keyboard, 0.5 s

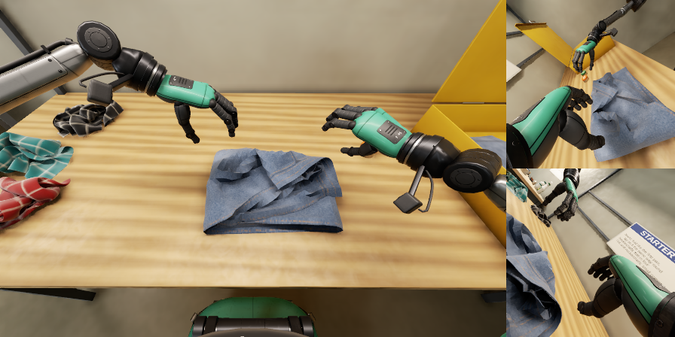R 202 294 339, -25 72 65, -64 -62 45, 60, tips 15 10 125, 21 84 126, 4 85 126, -12 84 122, -28 86 109. L -90 270 325, 21 98 2, -97 21 -9, 69, tips 15 -5 125, 21 -89 125, 4 -89 126, -13 -90 122, -27 -91 109. Base. Head 0 42. Camera 1272, 0 77 64, 100 0 0

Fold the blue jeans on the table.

R> a5 f16 s23 k13 e1 j10
